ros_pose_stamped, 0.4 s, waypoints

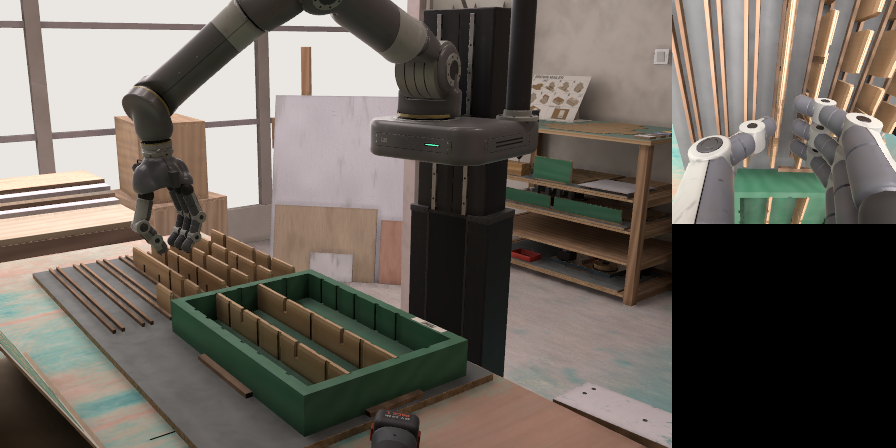R 569 -258 122, -8 1 -100, -99 12 8, 17, tips 0 -21 175, 30 19 178, 0 19 178, -30 19 178. Base. Camera 1335 906 502, -71 -66 -25, -68 73 0
pose: {position: {x: 0.5691, y: -0.2575, z: 0.1222}, orientation: {x: 0.662, y: -0.748, z: -0.031, w: 0.024}}
gripper: {position: 0.0169}
thumb: {thumb_x: 0.0000, thumb_y: -0.0213, thumb_z: 0.1754}
index: {index_x: 0.0303, index_y: 0.0190, index_z: 0.1779}
middle: {middle_x: 0.0000, middle_y: 0.0189, middle_z: 0.1779}
ring: {ring_x: -0.0303, ring_y: 0.0194, ring_z: 0.1780}
base: {forward: 0.0000, left: 0.0000, turn_left: 0.000}

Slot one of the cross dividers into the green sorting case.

pose: {position: {x: 0.5698, y: -0.2686, z: 0.1022}, orientation: {x: 0.632, y: -0.774, z: -0.032, w: 0.023}}
gripper: {position: 0.0170}
thumb: {thumb_x: 0.0000, thumb_y: -0.0214, thumb_z: 0.1753}
index: {index_x: 0.0303, index_y: 0.0191, index_z: 0.1778}
middle: {middle_x: 0.0000, middle_y: 0.0190, middle_z: 0.1778}
ring: {ring_x: -0.0303, ring_y: 0.0189, ring_z: 0.1779}
